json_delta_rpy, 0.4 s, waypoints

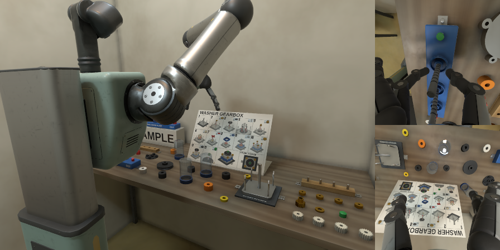R 472 -217 1144, 0 0 -100, 0 100 0, 126, tips 0 -76 145, 23 100 132, 0 74 147, -23 100 132. L 459 391 900, -12 3 -99, 97 -19 -13, 33, tips 0 26 145, 23 -102 129, 0 -25 146, -23 -99 133. Base. Camera -473 -539 1291, 90 38 -22, 38 -92 -3

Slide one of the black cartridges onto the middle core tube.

{"right": {"position": {"x": -3.3, "y": -14.1, "z": -28.4}, "rotation": {"roll": -0.2, "pitch": 0.1, "yaw": 10.9}, "grip": 0.84, "thumb": {"thumb_x": 0.0, "thumb_y": 14.1, "thumb_z": 0.4}, "index": {"index_x": 0.0, "index_y": 2.8, "index_z": -2.8}, "middle": {"middle_x": 0.0, "middle_y": -13.5, "middle_z": 0.3}, "ring": {"ring_x": 0.0, "ring_y": 2.8, "ring_z": -2.8}}, "left": {"position": {"x": 1.9, "y": -0.1, "z": 44.3}, "grip": 0.47, "thumb": {"thumb_x": 0.0, "thumb_y": 14.7, "thumb_z": 0.1}, "index": {"index_x": 0.0, "index_y": -0.1, "index_z": -0.1}, "middle": {"middle_x": 0.0, "middle_y": -14.0, "middle_z": 0.1}, "ring": {"ring_x": 0.0, "ring_y": -4.1, "ring_z": -4.0}}, "base": {"forward": 0.0, "left": -0.1, "turn_left": 0.0}}
